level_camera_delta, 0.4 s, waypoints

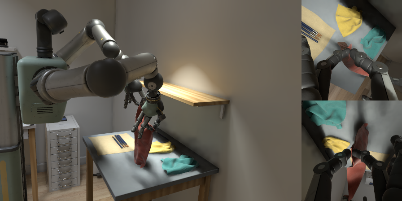R 32 327 913, 6 93 37, -86 24 -46, 0, tips 0 -9 146, 23 78 145, 0 7 147, -23 86 142. L -33 263 1066, 39 87 30, 83 -20 -52, 0, tips 0 4 144, 23 -87 141, 0 -8 148, -23 -88 141. Base. Camera 560, 2 22 98, 100 -7 0

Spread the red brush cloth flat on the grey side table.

R510485490495505492500t500529483i500500500m500459471r500503498 L504506496486477498500t500475484i500498499m500540471r500499500 B500500500
